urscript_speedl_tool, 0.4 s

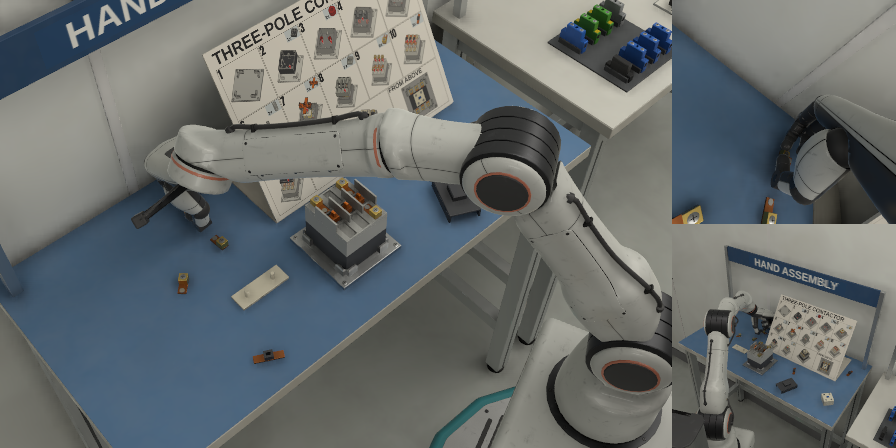R -244 1111 896, 11 99 8, -59 0 81, 0, tips 25 50 153, 26 80 156, 9 62 97, -14 57 87, -29 56 78. Base. Camera 1115, 0 79 62, 100 0 0

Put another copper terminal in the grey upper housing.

speedl(in_tool([-0.007, -0.001, -0.049, 0.00, 0.00, 0.00]), a=5)
rq_move(255)
set_thumb([0.000, 0.000, 0.000])
set_index([0.000, 0.000, 0.000])
set_middle([0.000, 0.001, -0.014])
set_ring([-0.002, 0.004, -0.014])
set_little([-0.003, 0.004, -0.010])
set_base([0.000, 0.000, 0.000])
